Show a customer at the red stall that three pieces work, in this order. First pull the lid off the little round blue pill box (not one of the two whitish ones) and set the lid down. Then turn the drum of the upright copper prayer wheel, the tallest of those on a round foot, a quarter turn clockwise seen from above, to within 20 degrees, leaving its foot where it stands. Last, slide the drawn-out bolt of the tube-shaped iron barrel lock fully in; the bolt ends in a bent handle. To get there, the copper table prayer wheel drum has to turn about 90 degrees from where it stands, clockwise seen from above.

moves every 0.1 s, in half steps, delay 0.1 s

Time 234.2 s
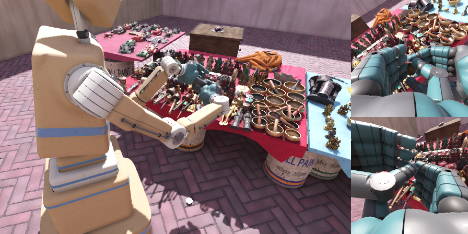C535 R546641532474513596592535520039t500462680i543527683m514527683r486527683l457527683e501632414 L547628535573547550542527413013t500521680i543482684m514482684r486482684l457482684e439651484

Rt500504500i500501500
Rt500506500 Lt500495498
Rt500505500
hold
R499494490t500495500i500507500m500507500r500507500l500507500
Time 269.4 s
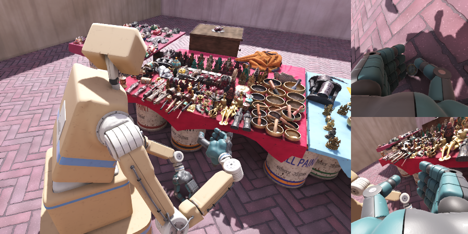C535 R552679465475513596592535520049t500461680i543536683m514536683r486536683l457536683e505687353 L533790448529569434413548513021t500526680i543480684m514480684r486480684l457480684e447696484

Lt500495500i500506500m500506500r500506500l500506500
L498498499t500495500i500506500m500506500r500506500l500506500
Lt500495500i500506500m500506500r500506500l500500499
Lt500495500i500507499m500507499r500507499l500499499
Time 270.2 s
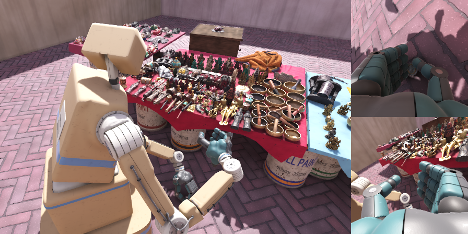C535 R552679465475513596592535520049t500461680i543536683m514536683r486536683l457536683e505687353 L533791448529569434414549513010t500522681i543485685m514485685r486485685l457485685e447695484

L496500499
Lt500492499
Lt500491499i500503499m500503499r500503499
hold
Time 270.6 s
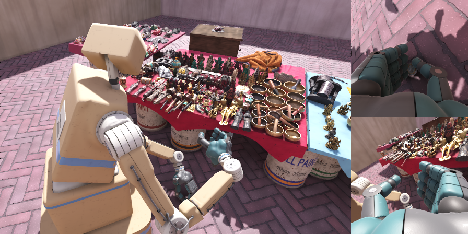C535 R552679465475513596592535520049t500461680i543536683m514536683r486536683l457536683e505687353 L533791448529569434414549513009t500521682i543485685m514485685r486485685l457485685e447696484

Lt500490498
L498500499500500500500t500493497i500505498m500505498r500505498l500505498
Lt500491496i500507498m500507498r500507498l500507498
hold
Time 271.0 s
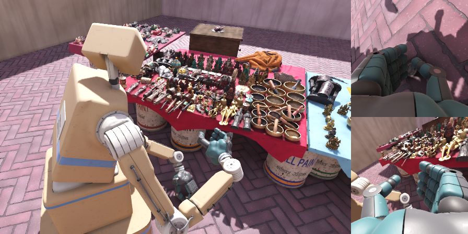C535 R552679465475513596592535520049t500461680i543536683m514536683r486536683l457536683e505687353 L533791448529570434414549513008t500519682i543484685m514484685r486484685l457484685e447696484

Lt500491496
L496500501t500496498
L496498501i500503499m500503499r500503499l500503499
L496496501
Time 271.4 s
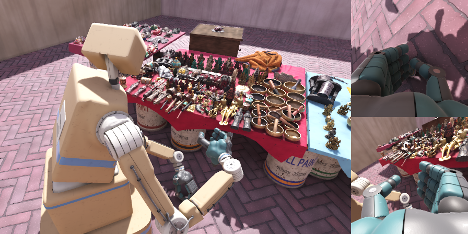C535 R552679465475513596592535520049t500461680i543536683m514536683r486536683l457536683e505687353 L533790448529569434414549513000t500514680i543488684m514488684r486488684l457488684e446696484

hold
L498494499
L498492499
L496490499
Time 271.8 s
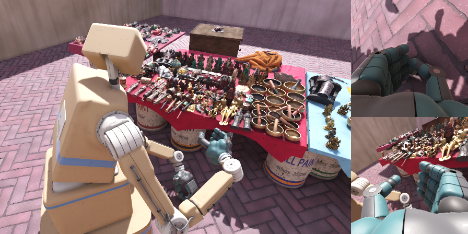C535 R552679465475513596592535520049t500461680i543536683m514536683r486536683l457536683e505687353 L533790448529570434414549513000t500512679i543489683m514489683r486489683l457489683e446696484

L498486499
L498484499t500500501
L500484500
hold
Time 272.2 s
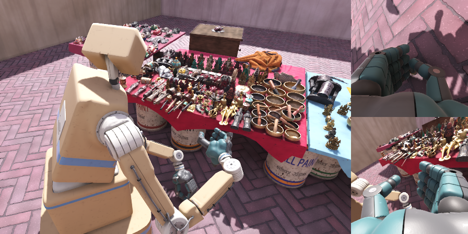C535 R552679465475513596592535520049t500461680i543536683m514536683r486536683l457536683e505687353 L533788448529570434413548513000t500512679i543490683m514490683r486490683l457490683e444697483

Lt500499500i500501500m500501500r500501500l500501500
Lt500498499
Lt500497499i500502500m500502500r500502500l500502500
L498494499t500497499
L494490494t500497499
L490488488i500502499m500502499r500502499l500501499
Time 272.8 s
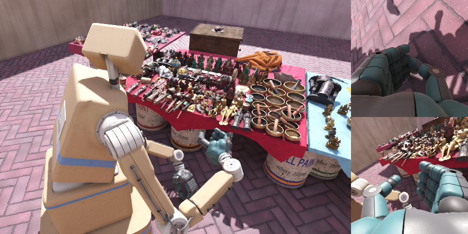C535 R552679465475513596592535520049t500461680i543536683m514536683r486536683l457536683e505687353 L533787447529569434413548513000t500511679i543491683m514491683r486491683l457491683e443697482

L488490487t500499500i500501500m500501500r500501500l500501500
L486492490t500500501
L489494493t500500501
L493496496t500499500
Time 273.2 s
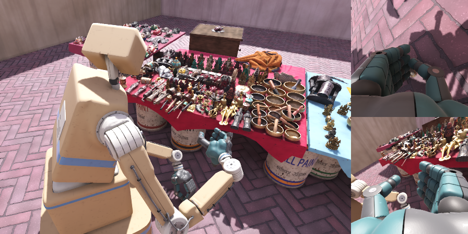C535 R552679465475513596592535520049t500461680i543536683m514536683r486536683l457536683e505687353 L530786445529570434413548513000t500511680i543492683m514492683r486492683l457492683e439698480

hold
hold
hold
L494496500497504497500
L487498500493508492500
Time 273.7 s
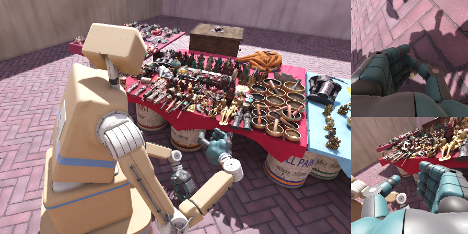C535 R552679465475513596592535520049t500461680i543536683m514536683r486536683l457536683e505687353 L530786445529569434414549513000t500511680i543492683m514492683r486492683l457492683e439698480

L485500500491510492500
L488502502494508494500
L494502502
L496504501
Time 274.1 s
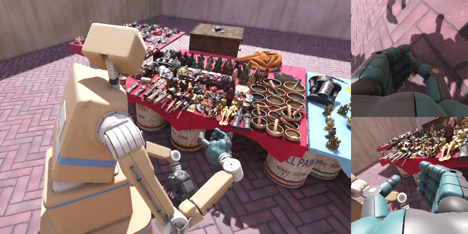C535 R552679465475513596592535520049t500461680i543536683m514536683r486536683l457536683e505687353 L527787445528565429417554516000t500511680i543492683m514492683r486492683l457492683e440698482

L499506498
L498506499
hold
L498500501
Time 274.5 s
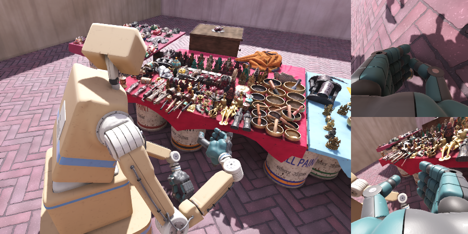C535 R552679465475513596592535520049t500461680i543536683m514536683r486536683l457536683e505687353 L527788445528564429417554516000t500511680i543492683m514492683r486492683l457492683e441697483

hold
hold
hold
L497500511
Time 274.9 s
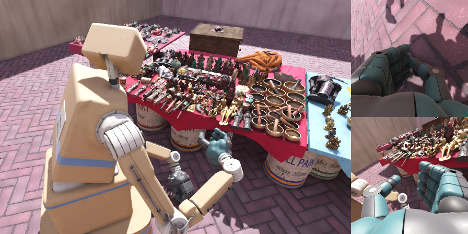C535 R552679465475513596592535520049t500461680i543536683m514536683r486536683l457536683e505687353 L527788445529565429417554516000t500511680i543492684m514492684r486492684l457492684e441697483

L495500525501500504500
L494502535507498504500t500497499i500502499m500502499r500502499l500502499
L493502540511498507500
L494498542512498507500
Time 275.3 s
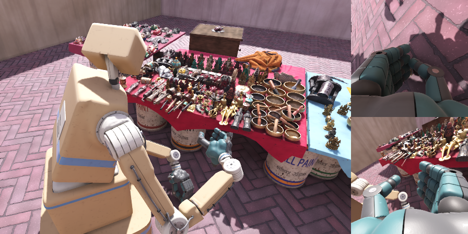C535 R552679465475513596592535520049t500461680i543536683m514536683r486536683l457536683e505687353 L527789450528567432417552517000t500511680i543491684m514491684r486491684l457491684e440698485

L495498545514498506500t500499500
L495500545515498508500i500501500m500501500r500501500l500501500
L497500545513498509500
L495500545514498506500
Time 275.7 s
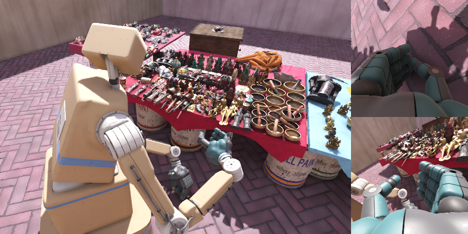C535 R552679465475513596592535520049t500461680i543536683m514536683r486536683l457536683e505687353 L526789459525575439414546521000t500510680i543491684m514491684r486491684l457491684e438698486

L496502547514498506500i500502499m500502499r500502499l500502499
L495502545515498508500
L493502546515498508500
L493502546515496508500
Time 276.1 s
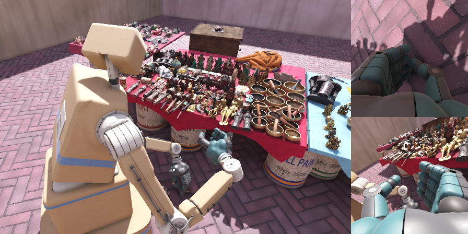C535 R552679465475513596592535520049t500461680i543536683m514536683r486536683l457536683e505687353 L526789468523581447412541525000t500510680i543491684m514491684r486491684l457491684e437699488

L493502546515496508500
L495502545515498508500
L494502544513498509500
L495502539511498507500
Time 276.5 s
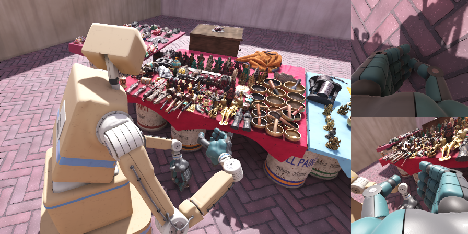C535 R552679465475513596592535520049t500461680i543536683m514536683r486536683l457536683e505687353 L525789477519587455410534527000t500510680i543492683m514492683r486492683l457492683e438699490

L494502529508498506500
L495502518505498503500
hold
L497502505502498501500
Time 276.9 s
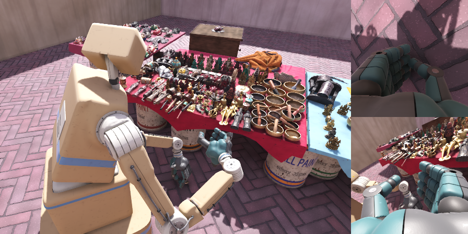C535 R552679465475513596592535520049t500461680i543536683m514536683r486536683l457536683e505687353 L525789481518589459409531528000t500510680i543492683m514492683r486492683l457492683e438699491

hold
hold
L497498503
L497496503t500507501i500494501m500494501r500494501l500494501
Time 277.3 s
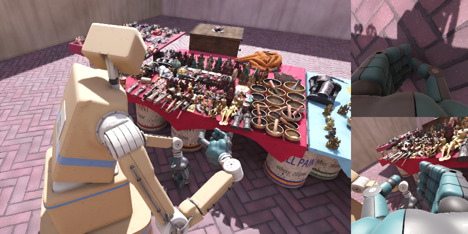C535 R552679465475513596592535520049t500461680i543536683m514536683r486536683l457536683e505687353 L525789481518590460409531528000t500510680i543492683m514492683r486492683l457492683e437699491

L497492503t500515500i500486500m500480501r500480501l500480501
L498488501t500530500i500471500m500473500r500473500l500472501
L502480499t500526500m500480499r500480499l500480499
L504474501502504501500t500522500i500485499m500485499r500485499l500485499
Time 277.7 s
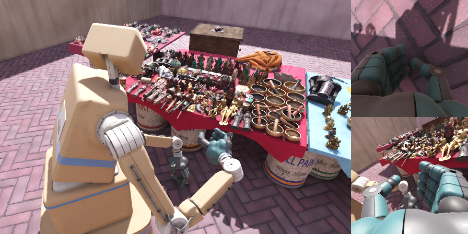C535 R552679465475513596592535520049t500461680i543536683m514536683r486536683l457536683e505687352 L524788482518590460409530528026t500525681i543473684m514473684r486473684l457473684e437699491

L507476504511512503500i500492500m500492500r500492500l500492500
L514484506520520504500
L517492507525524505500i500497500m500497500r500497500l500497500
L516494510525526505500
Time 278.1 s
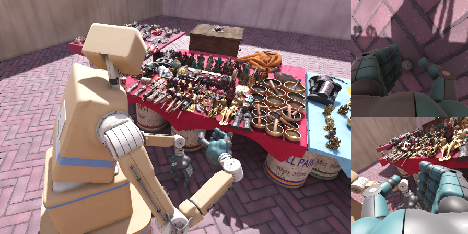C535 R552679465475513596592535520049t500461680i543536683m514536683r486536683l457536683e505687352 L527785483512594468412525540053t500541681i543462684m514462684r486462684l457462684e442697488

L516494510525526505500
L517494509526524504500
L517494507526524504500
L515494508525526505500
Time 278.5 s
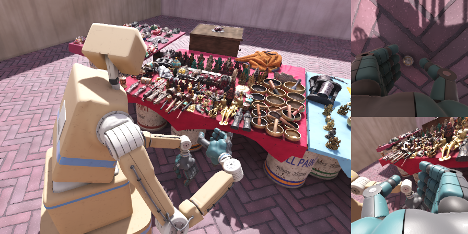C535 R552679465475513596592535520049t500461680i543536683m514536683r486536683l457536683e505687353 L530784485504599485420512559055t500542681i543461684m514461684r486461684l457461684e450695483

L514496506522522504500
L510496505517516501500
L505496503511510501500
L501496502
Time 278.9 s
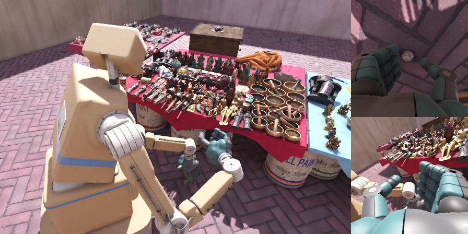C535 R552679465475513596592535520049t500461680i543536683m514536683r486536683l457536683e505687353 L533784487500600499430500571055t500542681i543461684m514461684r486461684l457461684e454692480

hold
hold
L499506496499488498500t500499500
L498516494499476498500t500496499i500501500m500501500r500501500l500501500
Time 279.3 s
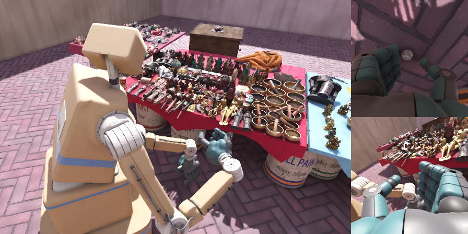C535 R552679465475513596592535520049t500461680i543536683m514536683r486536683l457536683e505687353 L533784487500600500430499571055t500542681i543461684m514461684r486461684l457461684e454692480

L498522492498470499500t500497500i500502500m500502500r500502500l500502500
L498520492498470499500t500498500i500501500m500501500r500501500l500501500
L496518495500478500500t500496500i500502500m500502500r500502500l500502500
L497514497500488500500t500499500i500501500m500501500r500501500l500501500
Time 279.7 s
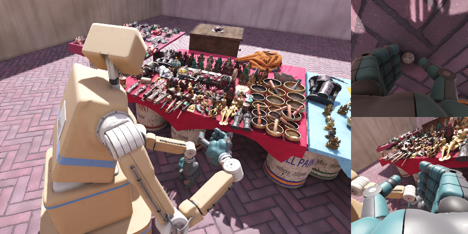C535 R552679465475513596592535520049t500461680i543536683m514536683r486536683l457536683e505687353 L533790486500600499416500555052t500540680i543462684m514462684r486462684l457462684e456691481

L498510499499494498500t500497500i500502500m500502500r500502500l500502500
L500508500i500502500m500502500r500502500l500502500
L498510501i500501500m500501500r500501500l500501500
L500508500t500495499i500502500m500502500r500502500l500502500
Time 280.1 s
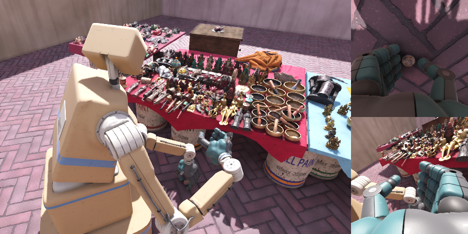C535 R552679465475513596592535520049t500461680i543536683m514536683r486536683l457536683e505687353 L533793485500600499414501551048t500538680i543464684m514464684r486464684l457464684e457691482

L498502501500500500500t500499500i500501500m500501500r500501500l500501500
Lt500500501i500502500m500502500r500502500l500502500
Lt500500501
Li500501500m500501500r500501500
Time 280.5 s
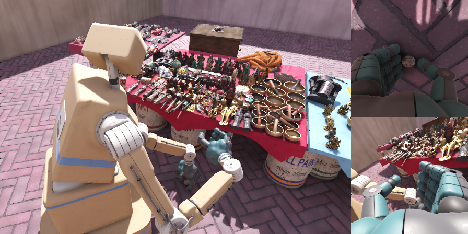C535 R552679465475513596592535520049t500461680i543536683m514536683r486536683l457536683e505687353 L533793485500600500414500551046t500538680i543465684m514465684r486465684l457465684e458690482

hold
hold
L499502498t500495500i500505500m500505500r500505500l500505500
hold
L499500498i500505500m500505500r500505500l500505500
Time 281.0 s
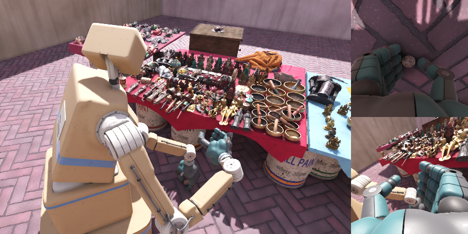C535 R552679465475513596592535520049t500461680i543536683m514536683r486536683l457536683e505687353 L533793485499600500414499551044t500538681i543467684m514467684r486467684l457467684e459690482

Lt500494500i500505500m500505500r500505500l500505500
Li500505500m500505500r500505500l500505500
Lt500494499i500505500m500505500r500505500l500505500
Lt500493499i500505500m500505500r500505500l500505500
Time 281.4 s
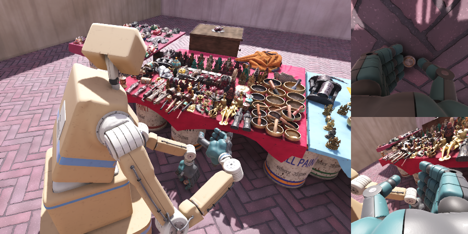C535 R552679465475513596592535520049t500461680i543536683m514536683r486536683l457536683e505687353 L533793485499600500414499551037t500537681i543473683m514473683r486473683l457473683e459690482

Li500505500m500505500r500505500l500505500
Li500505500m500505500r500505500l500505500
Li500505500m500505500r500505500l500505500
Li500505500m500505500r500505500l500505500
